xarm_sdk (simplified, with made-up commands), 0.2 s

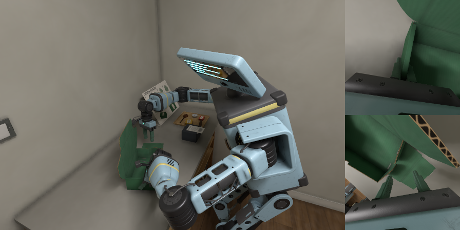R 548 -162 115, -4 11 -99, 76 -64 -10, 54. L 534 135 27, 53 3 -85, 5 -100 0, 9. Base. Camera 304 798 754, 9 -89 -44, -100 -9 -2
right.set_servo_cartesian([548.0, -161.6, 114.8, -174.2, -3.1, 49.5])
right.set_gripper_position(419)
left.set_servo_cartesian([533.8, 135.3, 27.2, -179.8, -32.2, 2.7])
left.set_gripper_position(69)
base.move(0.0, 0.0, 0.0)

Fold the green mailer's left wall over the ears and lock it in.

right.set_servo_cartesian([550.6, -176.1, 114.8, -174.4, -2.0, 36.0])
left.set_servo_cartesian([535.6, 136.4, 15.8, -179.0, -34.3, 3.2])
left.set_gripper_position(0)
base.move(0.0, 0.1, 0.0)
